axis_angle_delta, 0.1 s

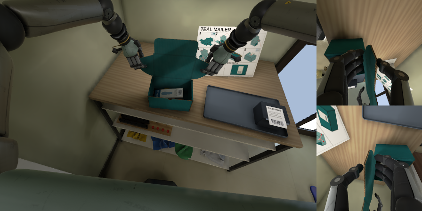R 714 -183 1031, 21 35 -91, -97 2 -22, 28, tips 0 -24 145, 23 22 147, 0 22 146, -23 22 146. L 720 156 1031, 20 -37 -91, 97 -3 23, 28, tips 0 24 145, 23 -22 147, 0 -22 147, -23 -22 147. Base. Head 6 54. Camera 131 8 1482, 57 6 -82, 10 -99 0

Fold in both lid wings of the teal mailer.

right position: -0.1 0.0 0.0; rotation: 0.24 -0.96 -0.14 0.2; gripper: 1.9; thumb: 0.0 0.6 0.0; index: 0.0 -0.5 0.0; middle: 0.0 -0.5 0.0; ring: 0.0 -0.5 0.0
left position: -0.2 -0.1 0.0; rotation: -0.19 -0.95 0.26 0.2; gripper: 2.0; thumb: 0.0 -0.5 0.0; index: 0.0 0.5 0.0; middle: 0.0 0.5 0.0; ring: 0.0 0.5 0.0
base: 0.0 0.0 0.0
head: -0.2 -0.1
